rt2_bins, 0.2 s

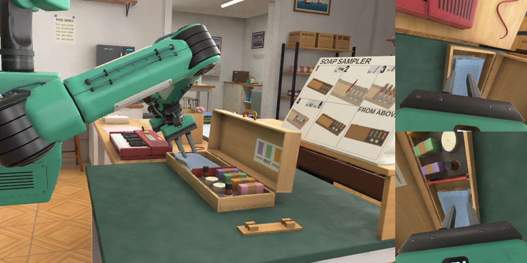R 560 148 97, 43 0 -90, -90 1 -43, 27. L 560 317 95, 42 -1 -91, 91 -1 42, 27. Base. Camera 154 -957 379, 36 92 -17, 93 -36 5

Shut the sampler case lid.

0 125 128 144 128 132 128 186 125 128 144 127 133 128 186 128 128 128
